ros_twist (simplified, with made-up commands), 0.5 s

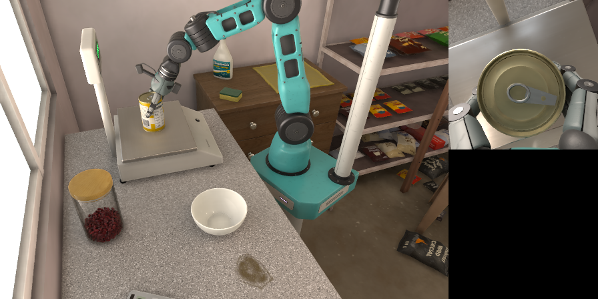R 380 -301 181, 37 -31 -88, -64 -77 0, 71, tips 0 -44 121, 19 36 123, 0 42 123, -19 40 123. Camera 814 589 732, -51 -61 -60, -77 64 0

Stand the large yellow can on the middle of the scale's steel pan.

twist: {linear: {x: 0.000, y: 0.000, z: 0.000}, angular: {x: 0.00, y: 0.00, z: 0.00}}
gripper: {position: 0.092}
thumb: {thumb_x: 0.000, thumb_y: -0.025, thumb_z: 0.000}
index: {index_x: 0.000, index_y: 0.034, index_z: 0.000}
middle: {middle_x: 0.000, middle_y: 0.026, middle_z: 0.000}
ring: {ring_x: 0.000, ring_y: 0.024, ring_z: 0.000}
